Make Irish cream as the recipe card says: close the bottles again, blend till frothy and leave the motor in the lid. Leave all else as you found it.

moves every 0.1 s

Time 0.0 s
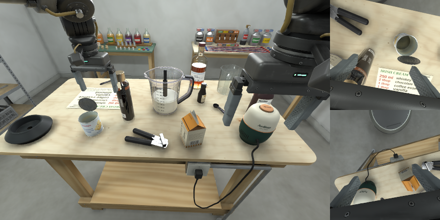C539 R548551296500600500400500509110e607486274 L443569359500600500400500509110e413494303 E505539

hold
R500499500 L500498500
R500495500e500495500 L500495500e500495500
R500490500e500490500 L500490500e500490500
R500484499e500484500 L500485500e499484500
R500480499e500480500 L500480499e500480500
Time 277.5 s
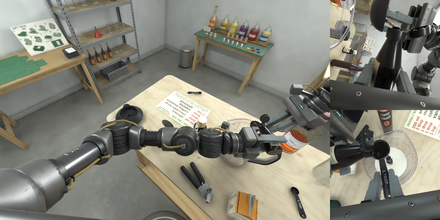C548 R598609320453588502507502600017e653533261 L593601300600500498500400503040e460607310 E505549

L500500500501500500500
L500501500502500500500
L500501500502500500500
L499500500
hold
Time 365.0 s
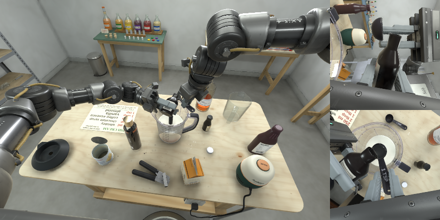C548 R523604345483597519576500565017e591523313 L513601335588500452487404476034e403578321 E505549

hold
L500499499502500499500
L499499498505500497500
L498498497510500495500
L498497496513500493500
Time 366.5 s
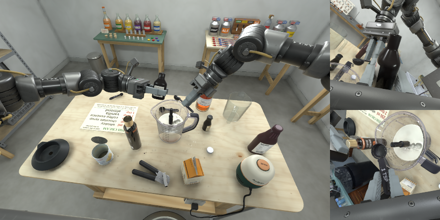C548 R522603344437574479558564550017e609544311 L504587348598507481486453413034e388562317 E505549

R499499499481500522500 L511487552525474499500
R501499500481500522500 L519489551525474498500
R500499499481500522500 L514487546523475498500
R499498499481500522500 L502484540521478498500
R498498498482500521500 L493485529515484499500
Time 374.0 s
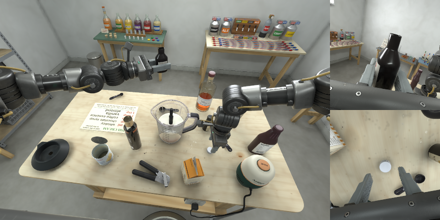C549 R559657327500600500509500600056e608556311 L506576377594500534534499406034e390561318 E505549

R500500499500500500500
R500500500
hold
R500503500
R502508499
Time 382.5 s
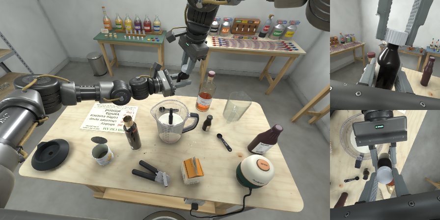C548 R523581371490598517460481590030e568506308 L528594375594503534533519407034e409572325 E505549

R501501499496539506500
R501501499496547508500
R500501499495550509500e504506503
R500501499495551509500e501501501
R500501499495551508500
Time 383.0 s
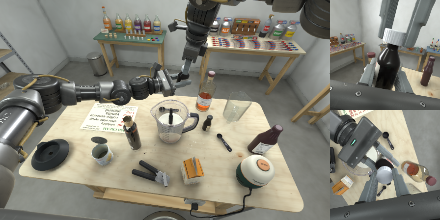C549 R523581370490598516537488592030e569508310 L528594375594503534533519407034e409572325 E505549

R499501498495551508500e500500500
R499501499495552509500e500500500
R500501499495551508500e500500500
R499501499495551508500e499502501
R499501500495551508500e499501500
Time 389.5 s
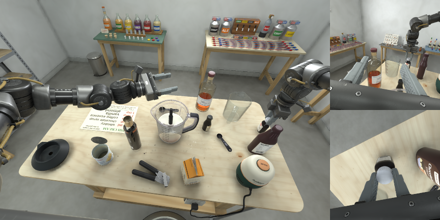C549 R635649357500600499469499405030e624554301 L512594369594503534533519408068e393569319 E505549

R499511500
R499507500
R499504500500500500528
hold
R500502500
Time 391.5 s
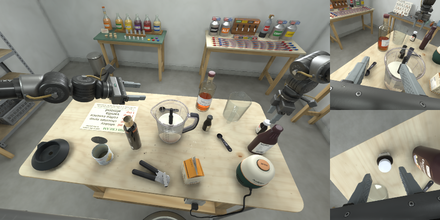C549 R634640357500600499469499405058e626549300 L475603362581543538538509408065e369551302 E505549

L438517486488495517497e477479472
L437518485489495516500e480482473
L438518484489496515500e481486473
L439519484489496515500e485490476
L439520484490496515500e485494476
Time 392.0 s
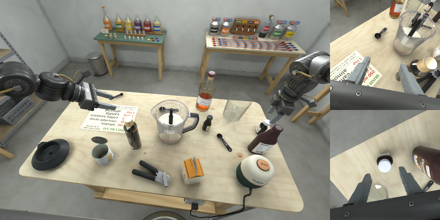C548 R634640357501600499469499405058e626549300 L443612354563570534544503410062e358543288 E505549

L440519483491496514500e488496478
L439520481491496514497
L439520480490496514500
L440520480491496513500
L440520480491496513500
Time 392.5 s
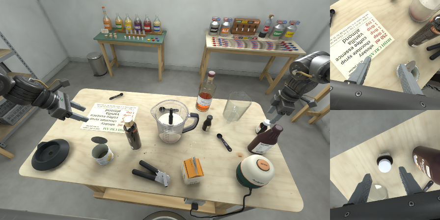C548 R634640357500600499469499405058e626549300 L413621345543587525550500414059e352543276 E505549

L441521479491496513500
L441521479491496513500
L441521478491497513500
L441521477491497513500
L442522476491496513500
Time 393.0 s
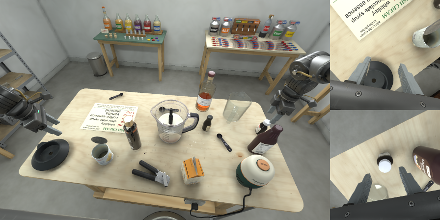C548 R634640357500600499469499405058e626549300 L383632333521597513556499417059e349546269 E505549

L446523476491496513500
L451524478491496513500
L465521484493497511500
L479516491494498509500
L491509496
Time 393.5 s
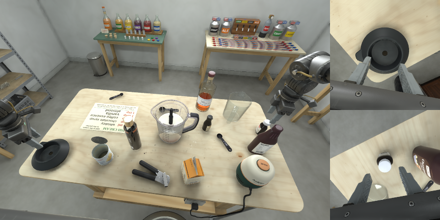C548 R635640357501600499469499405058e626549300 L362643324502600501561499421059e349548269 E505549

hold
L500500500500500501500
R500499499
hold
L500500500
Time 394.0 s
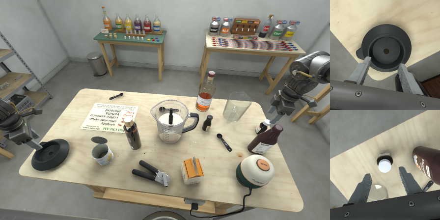C548 R634640357501600499469499405058e626549300 L361643324500600500561500421059e349548271 E505549

L500501500
R500500500 L501505499
L501512498
Re499500500 L502523497e501512502
Re499500500 L501532496e501517504
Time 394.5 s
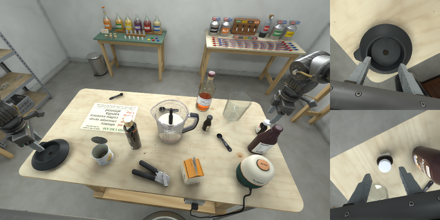C548 R634640357501600499469499405058e626549300 L362648323500600500561500421059e349550271 E505549

L501536498
L500534500
L501527500
L500520499
L500513499
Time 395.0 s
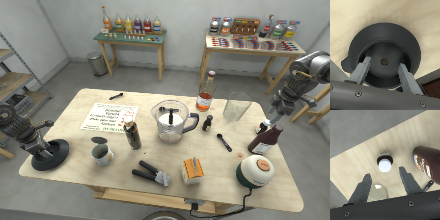C549 R634640357501600499469499405058e626549300 L362664322500600499561500421059e351557275 E505549

L500508499500500500530
hold
L500501500
hold
hold
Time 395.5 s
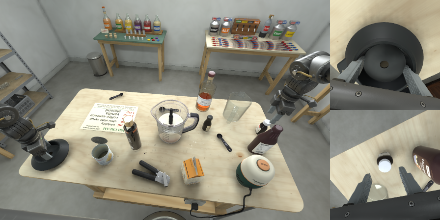C549 R634640357501600499469499405058e626549300 L362666322500600499561499421081e352557276 E505549

hold
hold
hold
hold
hold
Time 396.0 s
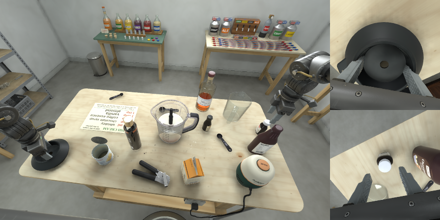C548 R634640357501600499469499405058e626549300 L362666322500600499561499421082e352557276 E505549

hold
hold
hold
hold
hold
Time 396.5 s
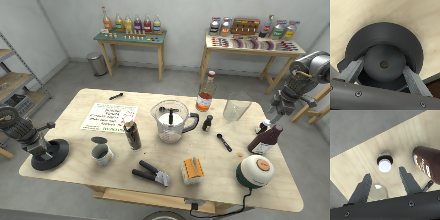C548 R634640357501600499469499405058e626549300 L362666322500600499561500421082e352557276 E505549

hold
hold
hold
hold
hold
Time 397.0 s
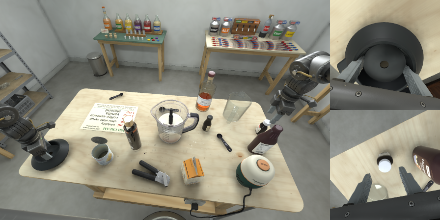C548 R634640357501600499469499405058e626549300 L362666322500600499561500421082e352557276 E505549

hold
hold
hold
hold
hold
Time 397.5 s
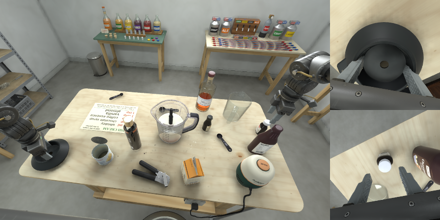C548 R634640357501600499469499405058e626549300 L362666322500600499561500421082e352557276 E505549

hold
hold
hold
hold
hold
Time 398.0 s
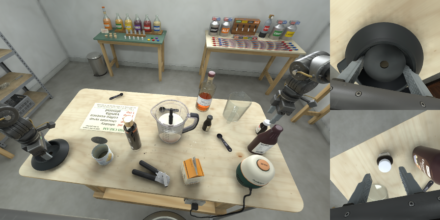C548 R634640357501600499469499405058e626549300 L362666322500600499561500421082e352557276 E505549

hold
hold
hold
hold
hold
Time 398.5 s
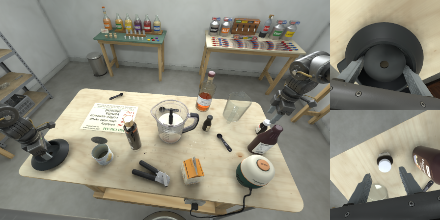C548 R634640357501600499469499405058e626549300 L362666322500600499561500421082e352557276 E505549

hold
hold
hold
hold
hold
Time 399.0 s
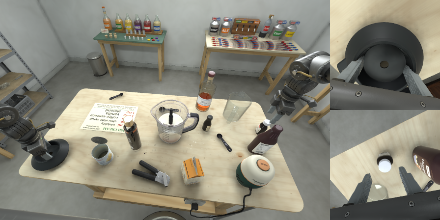C548 R634640357501600499469499405058e626549300 L362666322500600499561500421082e352557276 E505549

hold
hold
hold
hold
hold
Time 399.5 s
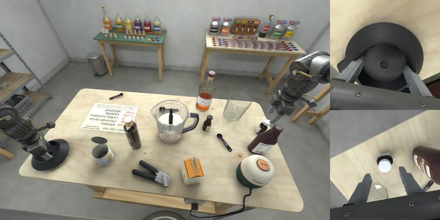C548 R634640357501600499469499405058e626549300 L362666322500600499561500421082e352557276 E505549

hold
hold
hold
hold
hold
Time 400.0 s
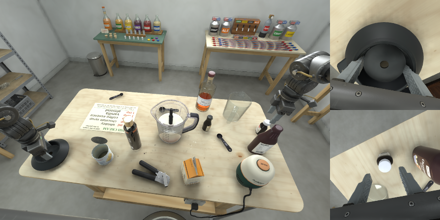C548 R634640357501600499469499405058e626549300 L362666322500600499561500421082e352557276 E505549

hold
hold
hold
hold
L500494500
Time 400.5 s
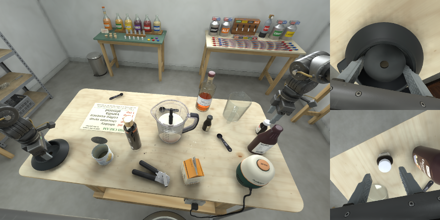C548 R634640357501600499469499405058e626549300 L362666322500600499561500421082e352557276 E505549

L500487500
L501475500
L502463499
L508451497
L516445495500499500500
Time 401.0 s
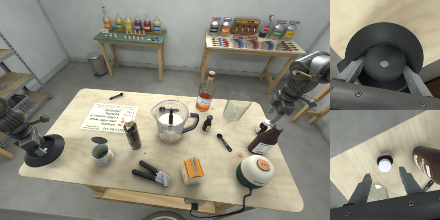C549 R634640357501600499469499405058e626549300 L363652322500600500561500421082e349553271 E505549

L526445493
L534448491500499499500
L543453490
Re501500500 L548457491500499499500e505479510
L552462493e509471519
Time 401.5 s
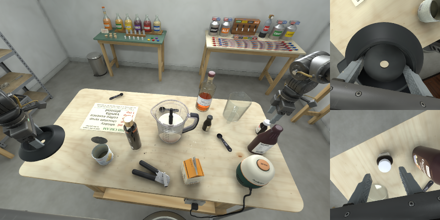C548 R634640357501600499469499405058e626549300 L381627318501600501563500422082e349547269 E505549

L555464495500499499500e514466525
L558468497499498499500e519464532
L559470500500498499500e524461535
L559473504500498499500e531458538
L561475507500498498500e536460539
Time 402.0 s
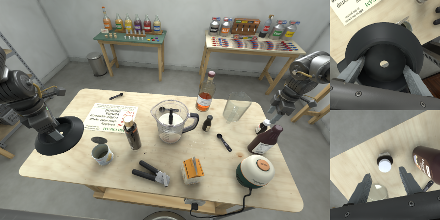C548 R634640357501600499469499405058e626549300 L409611317502600502565500424082e359528284 E505549

L562478511500497498500e541466540
L562480514500497498500e544471539
L562483517499496498500e547475538
L562484520500496497500e549479535
L561487522500496498500e551484533
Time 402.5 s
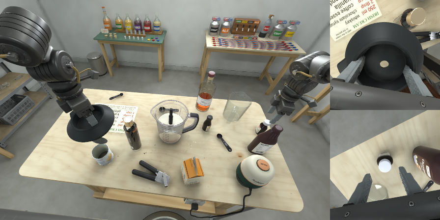C548 R634640357501600499469499405058e626549300 L439601325504600502570499428082e381513303 E505549

L560489524500496498500e552488530
L559492525500495498500e553492527
L559494526500494498500e554495525
L558497526500494499500e556498523
L558499527499494499500e558501520
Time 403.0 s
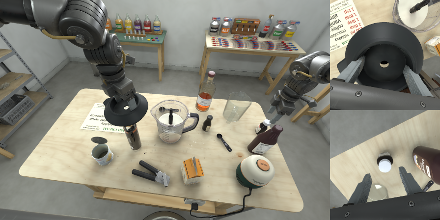C548 R634640357501600499469499405058e626549300 L469597338506600502576497435082e409509317 E505549

L559502526499493499500
L559504526499492500500
L558507524499492501500
L556510523499491502500
L550514519499490504500
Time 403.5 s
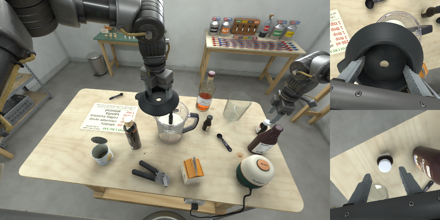C549 R634640357501600499469499405058e626549300 L499600351505600500584496446082e442514324 E505549

L541518514499490504500
L524524508500493503500
L508529503
L498529501
L495523500
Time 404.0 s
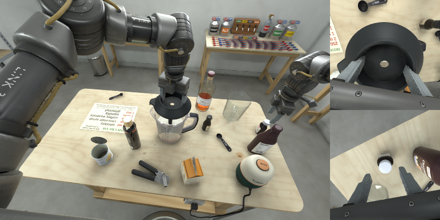C548 R634640357500600499469499405058e625549300 L511612354500600499589499455082e459524325 E505549

L497516500
L500509500
hold
hold
hold
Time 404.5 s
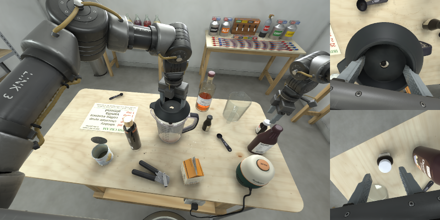C548 R634640357500600499469499405058e625549300 L510617355501600499589499455082e458527326 E505549

hold
hold
hold
hold
hold
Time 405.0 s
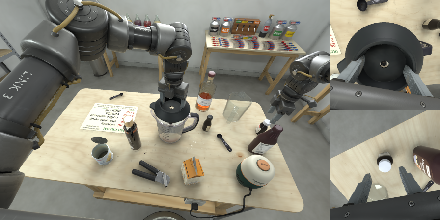C548 R634640357500600499469499405058e626549300 L510617355501600499589499455082e459527326 E505549

hold
L498501498
L497503497
L498506497
L499509498
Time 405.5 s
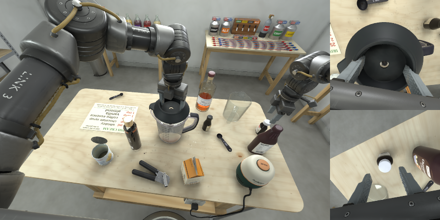C548 R634640357501600499469499405058e626549300 L510618354501600499589499455082e458528326 E505549

L500509499
L500506500
hold
hold
hold
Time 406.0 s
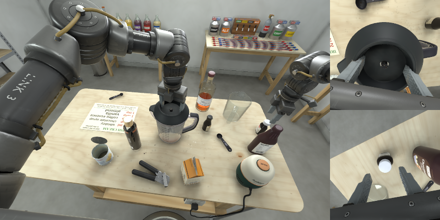C549 R634640357500600499469499405058e626549300 L510621354501600499589499455082e458530327 E505549

hold
hold
L500502500
L500504500
L500507499
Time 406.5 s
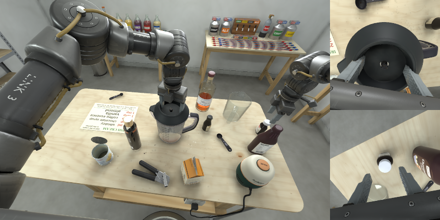C548 R634640357500600499469499405058e626549300 L510622354501600499589499455082e458530327 E505549

L500509499
L500512499
L500516499
L500518499
L499519499
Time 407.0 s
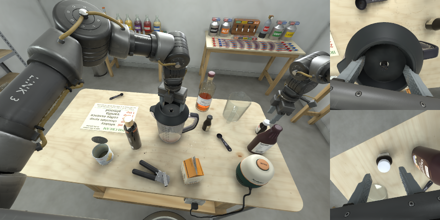C548 R634640357501600499469500405058e626549301 L510623355501600500589499455082e459531328 E505549

hold
hold
hold
hold
L500514499
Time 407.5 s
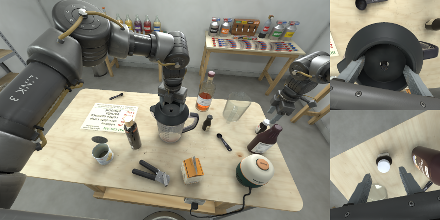C548 R634640357501600499469500405058e626549301 L510623355501600501589500455082e459531328 E505549

L500508499
L500502499e501497499
L499497499
L499496499
hold
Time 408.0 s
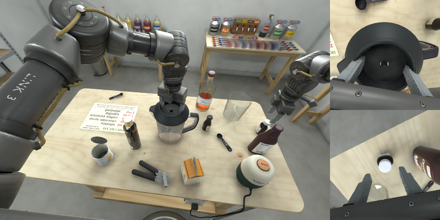C549 R634640357500600499469499405058e625549300 L510622354501600500589499455082e458529326 E505549

hold
hold
hold
hold
hold
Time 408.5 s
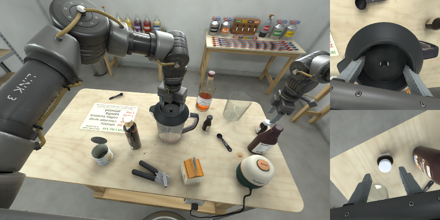C549 R634640357500600499469499405058e626549300 L510622354501600500589499455082e458530326 E505549

hold
R500493501500497500500 L500496498499499500492
R501485502500494500512 L500495498
R505470505500489500500 L500490498
R509458503500485500522 L499483499500501500492
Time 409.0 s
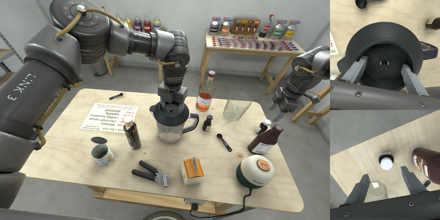C549 R635635358500600499477499403070e625545300 L510622353500600499590499455072e458529326 E505549

R503454486500483500500 L500469500
R494461464500483500508 L497464497500500500494
R485468449501484501500 L481466491
R480474443501486501506e540476449 L461473483
R474480441500487500500e533482452 L446480479
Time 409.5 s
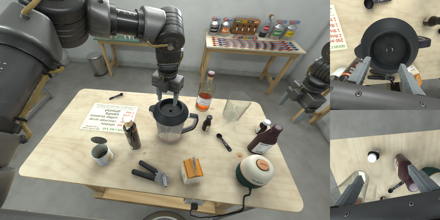C548 R631616342500600500505500400095e638531283 L502606351500600500589500455060e447518325 E505549

R469483444499488500507e523483460 L442482478
R466486444499488500500e518486464 L442482478
R466489444499488501507 L444481477
R466494444499487501500 L448480477e448479481
R464497445499486501500 L452480480e454475476
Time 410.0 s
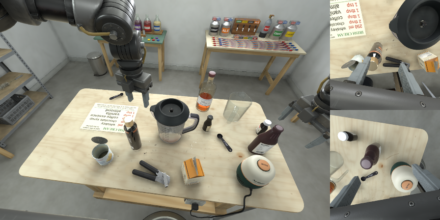C549 R616609313501600500527500404109e650525265 L475596340501600500589499455060e419509319 E505549

R460502450499484501500 L463485485e467481479
R455509455499482501500 L474491491e477491486
R457523471499481501500 L486496497
R463535487499481501500
R477536498499486501500
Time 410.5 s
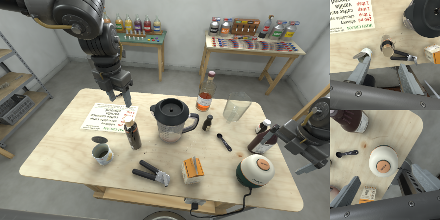C548 R596617295501600500555500417109e647527271 L463591335501600500589499455060e408504313 E505549

R490528501500492501500
R497515500500497501500
R499505498
hold
hold
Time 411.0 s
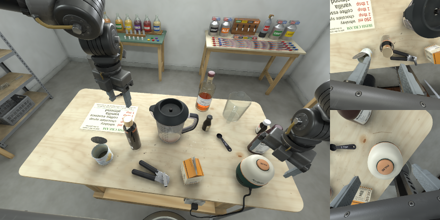C548 R593624295500600500561500421109e645531276 L463591335500600499589499455060e408504313 E505549

hold
hold
hold
R501500500 L501500500
hold
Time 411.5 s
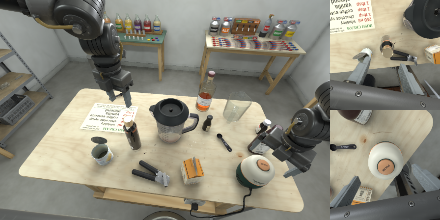C549 R593624295499600500561500421109e645531275 L463592335500600499589499455060e408504313 E505549

hold
hold
R500507501
R500515501e498506506
R500525500
